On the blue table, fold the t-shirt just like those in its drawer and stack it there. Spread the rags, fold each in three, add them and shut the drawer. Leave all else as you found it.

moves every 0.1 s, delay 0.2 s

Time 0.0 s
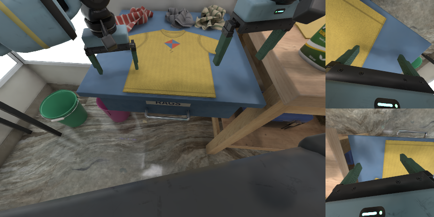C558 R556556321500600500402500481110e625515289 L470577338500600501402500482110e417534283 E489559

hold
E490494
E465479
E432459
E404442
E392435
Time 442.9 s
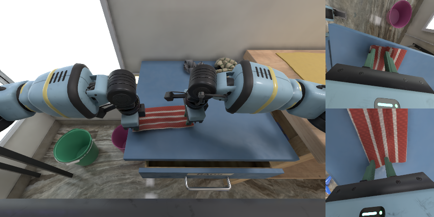C551 R533611322499599511491489599027e607555292 L481610317498599511490489599026e407555292 E500552

R501500486497500500500 L501500486496500499500
R502499487497500500500 L502499487
R502498487 L502497487498500500500e500496501
R501489487 L502489488498500500500
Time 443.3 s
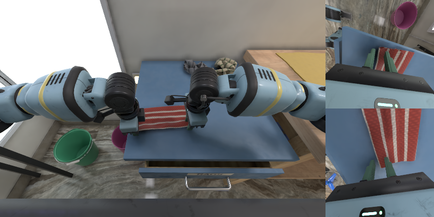C551 R533611316500600506491494599027e608556292 L481610311499600506490494599026e406556292 E500552

R500480489499500500500 L501480489
R500473493 L501473493
R500472497e500482502 L500472497
R500477500 L500476500
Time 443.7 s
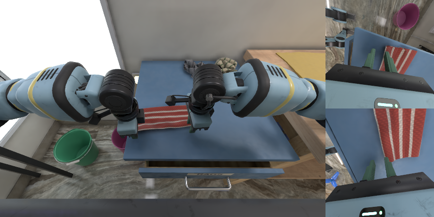C551 R534603311500600504491496599027e609552292 L482602305499600505490495599026e406552292 E500552

R500483501 L500483501
R500491500 L500491500
hold
R500500500 L500500500
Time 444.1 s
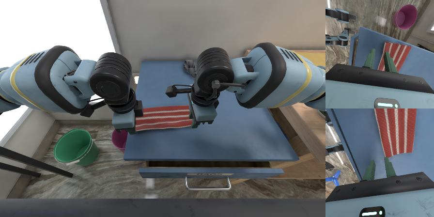C551 R534596311500600504491496600027e609548292 L482595305500600504490496599026e406548293 E500552

hold
R500500502 L500501502
R498501508 L500501509
R495501516499500500503 L501501519499501500503
R493503523498500500500 L501503528
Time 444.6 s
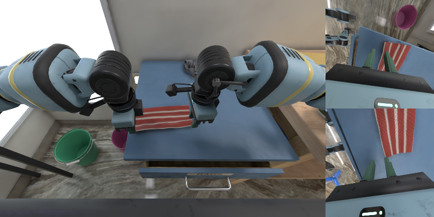C551 R534596311500600504491496600027e608548293 L482595306499600504490496599026e407548293 E500552

R493504527498501500500 L501506532498501500500
R493506526498501500500 L501508531498501500500
R493508524498501500500 L501509529498501500500
R494510522 L501510526
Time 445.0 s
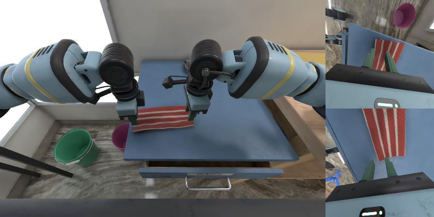C551 R531597320500600502492498600030e604548295 L482596316499600502491498600029e409549294 E500552

R495511519499501500500 L501512522499501499500e508502503
R496514516499501500500 L500516518
R497517513 L500518514
R499518510 L500519509500500500500
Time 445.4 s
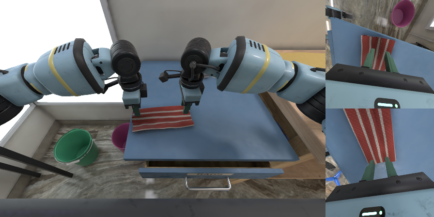C551 R528602330500600498493502600030e597551297 L483601329500600499493501600029e414551296 E500552

R500515506500500500500 L500515506
R501508503 L500508502
L500502500
R500500500 L500500500
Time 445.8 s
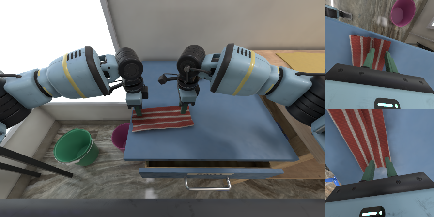C551 R528608334500600498493502600030e595554297 L483609332500600499493501600029e415554296 E500552

hold
hold
R500504499 L500502500
R500507499 L500504500
R500509500 L500507500
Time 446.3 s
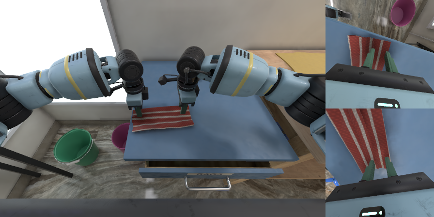C551 R528609334500600498493502600030e595554297 L483609332500600499493501600029e415554296 E500552

R500509501 L501507500
R500508500 L501507500
R500507500 L500506500
R501508500 L500505500
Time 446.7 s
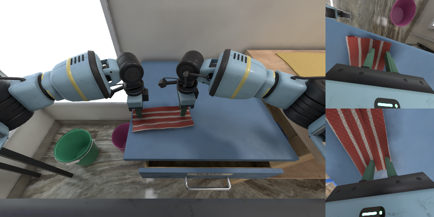C551 R528612334500600498493502600029e595555297 L483611332500600499493501600029e415556296 E500552

L500503500
hold
hold
hold
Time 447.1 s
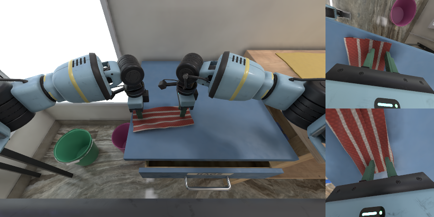C551 R528613334500600498493502600030e595556297 L483612333500600499493501600029e415556296 E500552

L499503500
hold
hold
L500504500
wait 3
R501503499500500500508 L500503499499500500508
R501503498 L500503497
R501503496499500499511 L500503496500500501513
R501503496 L500502495
R501502496500500500508 L500502495499500500508
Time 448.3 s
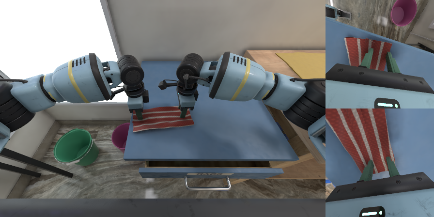C551 R528613333500600498493502600044e595556297 L483613332500600499493501600044e415556296 E500552

R501502495 L500503495
R501502495499500500508 L500503495500500500508
R501502495 L499502495
R501503495499500499508 L499502495500500500507
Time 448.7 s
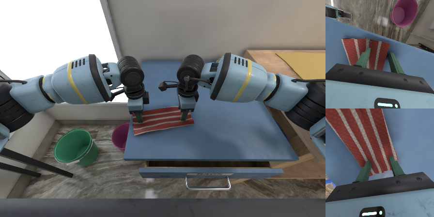C551 R528613331500600499493501600059e596556297 L483613330500600499493501600060e414557296 E500552

R501503495 L499503495
R501502495499501500507 L500503495500500501508
R501502495 L499503495
R502503495499500500508 L499503495500501500508
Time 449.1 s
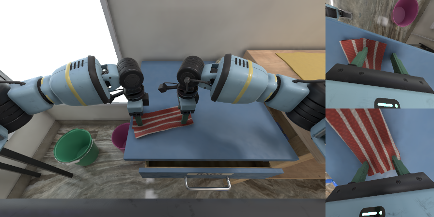C551 R528613330500600499493501600073e597556296 L483613328501600499493501600073e414557295 E500552

R502503495 L499503495
R502503497 L499502495
R501502498499501499500 L500502497500500501500
hold
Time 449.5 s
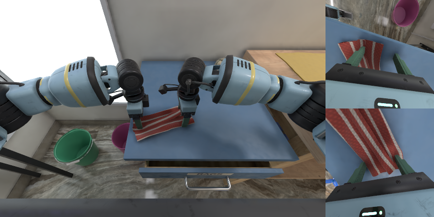C551 R528613328499600499493501600082e598557296 L483613326501600499493501600081e413557295 E500552

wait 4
L499503500
L499502500
R501497499 L499498499
R501491499 L499494500
R501485500500500500500 L500489500
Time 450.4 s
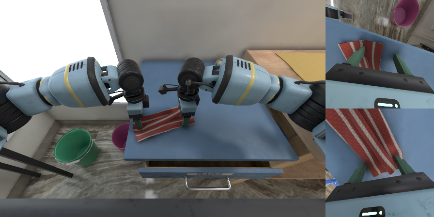C551 R528613327500600499493501600082e598557296 L483613326500600499493501600082e413557295 E500552

R500482500 L500486500501500500500
R500483500 L500486500
R500486501501499500474 L500488500501499500474
R500489504500497500500 L500490500500497500500
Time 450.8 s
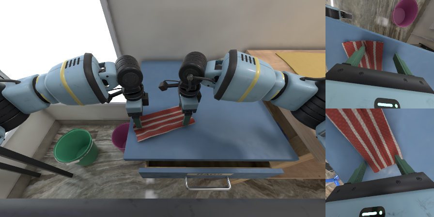C551 R529607327500600499493501600082e598553296 L483608326500600499493501600082e413555295 E500552

R501490509500495500460 L499491499500495500460
R501492515500494500472 L498492498500495500468
R501494518500495500475 L497494497500495500471
R501496516500496500500 L498496497500496500500
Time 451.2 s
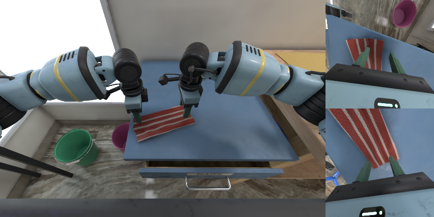C551 R529602330500600499488501599038e597551297 L483604325500600500488500599042e412553295 E500552

R500498511500497500500 L499498498500497500500
R500499506 L499499499
hold
hold
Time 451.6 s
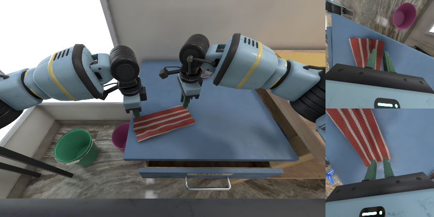C551 R529601336500600499483501599020e595550298 L482602324500600500483500599020e411552295 E500552

R500501500500500500496 L501501500500499500496
R499505502500498500500 L502503501500498500500
R497509504500496500494 L504506501500496500494
R496513506500494500500 L506510502500494500500
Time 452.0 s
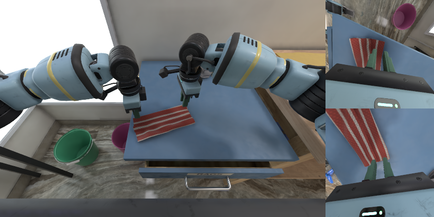C551 R529601336500600499482501598016e595550298 L482602324500600500482500598016e411553295 E500552

R496515507500492500496 L507512502500493500496
R496515506501492500500 L506511501500492500500
R497514505501492500495 L504510501500492500495
R499512502500495500500 L502510501500495500500
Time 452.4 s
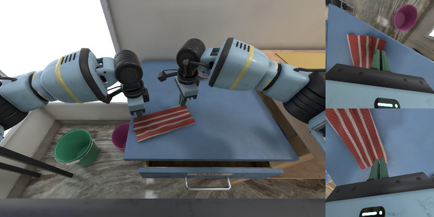C551 R528606339500600499474501597002e593552298 L484606325500600500475500597002e413555295 E500552

R500511501500498500500 L501510500500498500500
R500509500 L500509500500499500500
R500508500 L500508500
R500506500 L500506500
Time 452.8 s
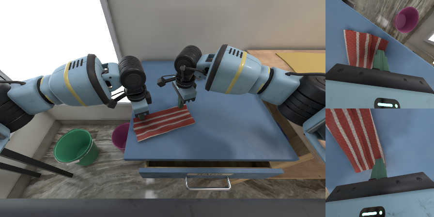C551 R527611340500600499467501594000e591554298 L486610325500600500467500594000e415557295 E500552

R500504500 L500504500
hold
L500502500
hold
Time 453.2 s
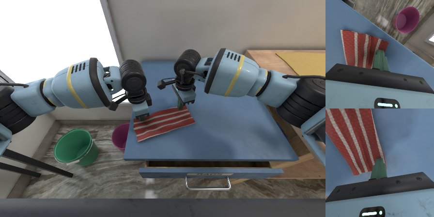C551 R527613340500600499467501594000e591556298 L486612326500600500467500594000e415558295 E500552

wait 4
R500502500
hold
hold
R501502497 L501502499500501500500
R503502493500502500500 L502502497500503500500
R505502488500504500500 L504502495500505500500
R507502483499506500500 L505502492499506500500
R509502480499507500500 L506502491499507500500
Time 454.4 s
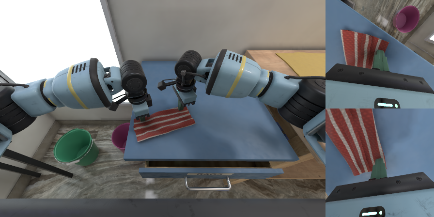C551 R528613337500600500469500595000e594556298 L486612325500600501470500595000e415558295 E500552

R509502479500508500500 L506502490500507500500
R509502478500508500500 L506502489500507500500
R508502478499508500500 L506502488500508500500
R508502479499507500500 L506502488499508500500
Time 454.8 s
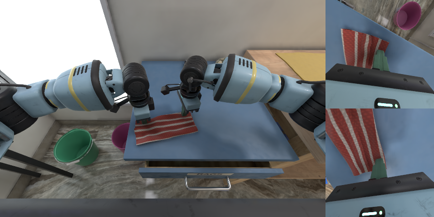C551 R531613329500600500480500598000e600557295 L489612321500600500480500598000e416559296 E500552

R507502479499507500500 L506502488499507500500
R507502478500506499500 L506502487500506500500
R507502477500505499500 L506502486500505500500
R507502477499504500500 L506502484499505500500
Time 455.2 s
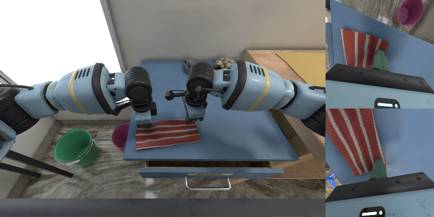C551 R534613320500600500490500599000e606558292 L491612316500600500490500599000e417559296 E500552

R507502477499504500500 L506502484499505500500
R507502477499504500500 L506502483500504500500
R507502478499504500500 L506502483500504501500
R506502479499504500500 L505502483499503501500
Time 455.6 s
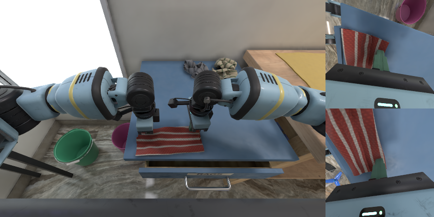C551 R536613312500600500495500600000e610558290 L493612310500600500496500600000e417560296 E500552

R506502481 L504502483499502500500
R505502482 L503502484
R504502482 L503502484499501500500
R504502482 L503502483
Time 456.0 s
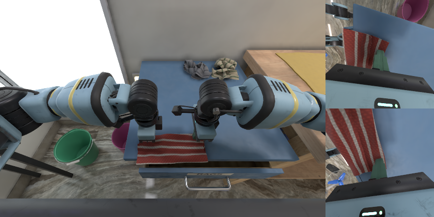C551 R539613303499600500499500600000e614559288 L496612304500600500499500600000e419561296 E500552

R504502482 L503502483
R503502483 L502502484
R502502484500501499500 L501502484
R501502485 L501502484
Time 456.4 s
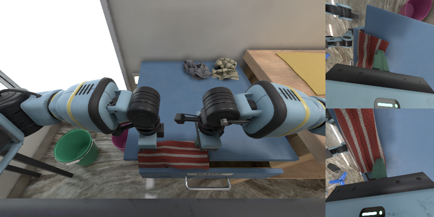C551 R540613296499600500499500600000e617560286 L497612296500600500500500600000e420562296 E500552

R501502485 L501502484
R501502487499500500500 L500502485
R501502490 L500502488
R500502494 L500502493
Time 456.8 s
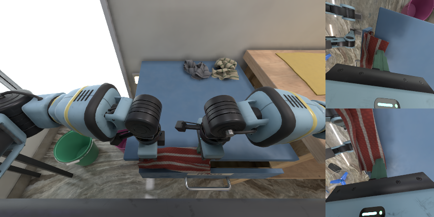C551 R540613290500600500500500600000e617561285 L497613290500600500500500600000e421563296 E500552

R500502497
hold
hold
hold
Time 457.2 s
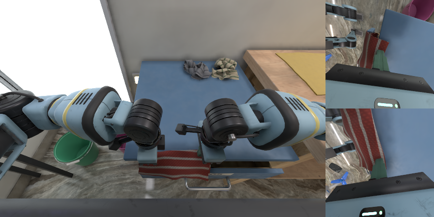C551 R540613288500600500500500600000e617561285 L497613288500600500500500600000e421564296 E500552

hold
R501501499
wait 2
R500502500
hold
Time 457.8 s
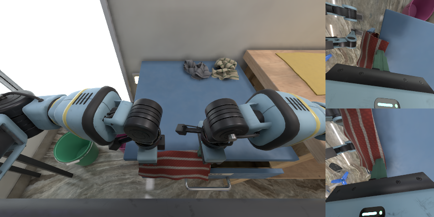C551 R540613288500600500500500600000e617561285 L497613288500600500500500600000e421564296 E500552

R500501503 L499502503
R500501508 L499502507
R500502513 L499502513
R500502516 L499502516
R500501518 L499502518
R500501518 L500502518
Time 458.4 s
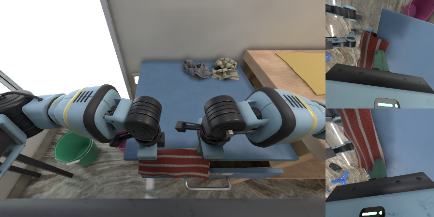C551 R540613291500600499500501600000e617561285 L497613291500600500500500600000e420563296 E500552

R501502517 L500502518
R502502517 L501502517
R502501517 L501502517
R502502517 L502502518
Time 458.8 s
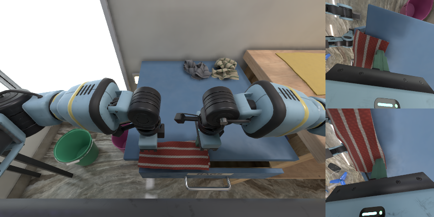C551 R540613299500600499500501600000e616560286 L497613299500600499500501600000e420562296 E500552

R503502517 L502501518
R503501518 L503502517
R504502518 L503502517501500500500
R504502517 L504501517
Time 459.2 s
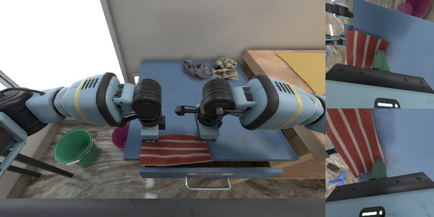C551 R541613306500600499500501600000e615560287 L498612306500600499500501600000e422562297 E500552

R504501513 L503502514
R503501510 L503502510
hold
hold
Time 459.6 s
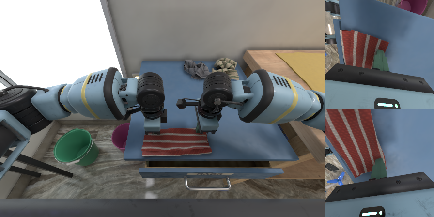C551 R543613312500600499500501600000e615559287 L499612312500600500500500600000e424561298 E500552

hold
R501502501 L501502501
R506502501 L506502501
R512502501 L512502501
R520502501 L519502501
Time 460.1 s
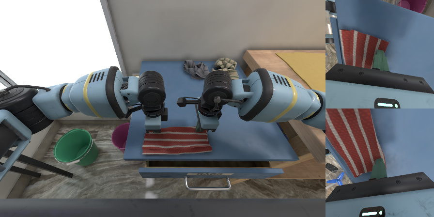C551 R543613313500600499500501600000e615559287 L500612313500600500500500600000e424561298 E500552

R525502501 L524502501
R527502501 L526502501
R527502501 L527502500
R527502500 L527502500
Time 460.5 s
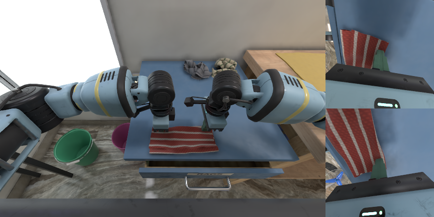C551 R550613313500600500500500600000e621559283 L507612313500600500500500600000e431561299 E500552

R527502500 L526502500
R527502500501501500500 L526502501
R527502500 L527502501
R528502500 L527502500
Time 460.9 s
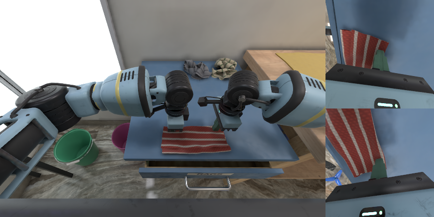C551 R561613313500600500500500600000e628557276 L518612313500600500500500600000e442562300 E500552

R528502500 L527502500
R527502500 L526502500
R527502500 L527502500
R527502500 L527502500
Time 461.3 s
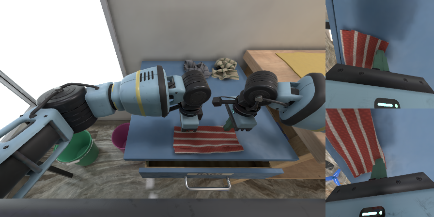C551 R572613313500600501500499600000e635556269 L529612313500600500500500600000e453561300 E500552

R527502500 L527502500
R528502500 L526502500
R527502500 L525502500
R521502500 L521502500
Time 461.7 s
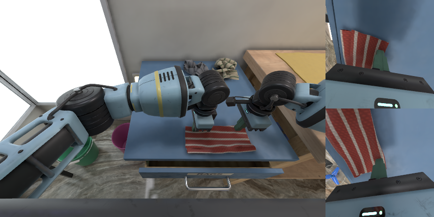C551 R584613313500600501500499600000e642554260 L541612313500600500500500600000e468561297 E500552

R515502499 L515502500
R509502499 L508502500
hold
R501502500
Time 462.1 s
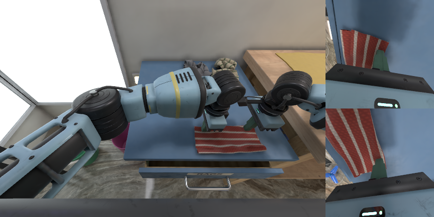C551 R592613313500600501500499600000e644553256 L549612313500600500500500600000e474560295 E500552

hold
R501501500 L501501501
R501498500 L500498501
R501494500 L500495500
R499490500499499500500 L499490500
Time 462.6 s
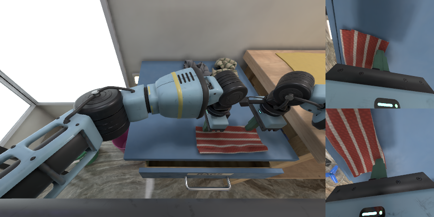C551 R592613313500600501500499600000e644553256 L549612313500600500500500600000e475560295 E500552

R498487501499499500510 L498487501500500500510
R497486502501500500508 L496486502502502499508
R496486503502500500511 L494487503504504499509
R493486503503500500500 L489487506505505499500
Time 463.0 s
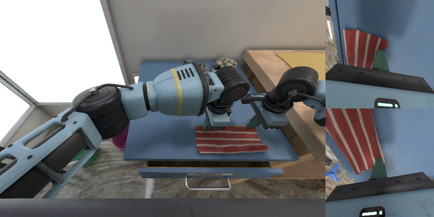C551 R592610313500600500500500600000e644552257 L549609313500600500500500600002e474558295 E500552

R489487503503500500505 L485487508505506499508
R486487505503500500500 L480488510506506499500
R483487506503500501504 L477488511505505499504
R481487506502500501500 L473488514505505499500
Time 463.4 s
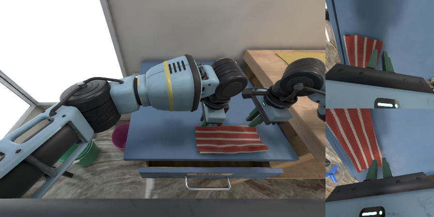C551 R588603315500600504500496600015e643551259 L543602316502600508508492599015e465555299 E500552

R478488506502500501505 L469488515505505499505e465492507
R475488508503500500500 L465489517505505499500e462492506
R473489509503500500504 L462490518505506499504e460493504
R471489509503500501500e483496522 L459489520505506498500
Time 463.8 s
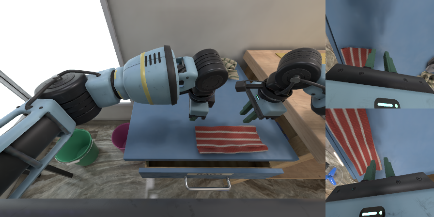C551 R581598317499600507500493600024e640550263 L533598321504599515515485598024e455553301 E500552

R470489509503500501500e482495522 L458490520505505499500
R475492507 L464493516504504499500
R482496505501500500500 L475496511503503500500
R491498503 L487498506
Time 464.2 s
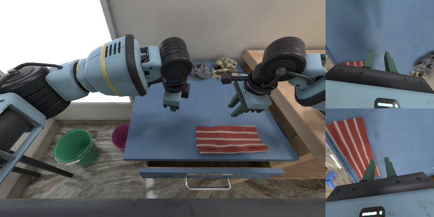C551 R567593321498599512500488599028e632549274 L514593330508597523523476594028e433550301 E500552

R498499501501500500503 L496499502500500500503
hold
R500500500
hold
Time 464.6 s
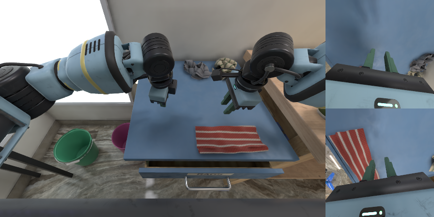C551 R564592322498599513500487599031e630549276 L509592332509597524525474593031e430550301 E500552

hold
hold
B504499495
B514498483
